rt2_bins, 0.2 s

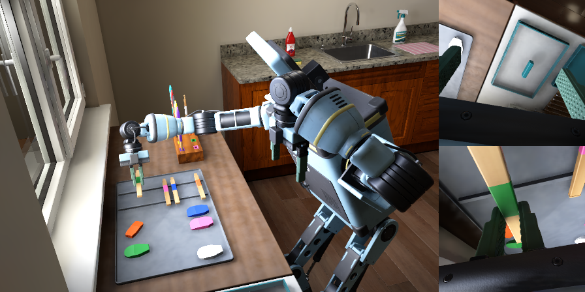R 661 -344 86, 8 46 -88, -99 17 0, 17. L 355 235 385, 0 0 -100, 0 100 0, 110. Base. Camera 817 967 903, -32 -83 -47, -92 38 -6

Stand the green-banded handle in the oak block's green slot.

0 128 128 128 128 128 128 255 128 128 128 128 128 128 0 121 143 128
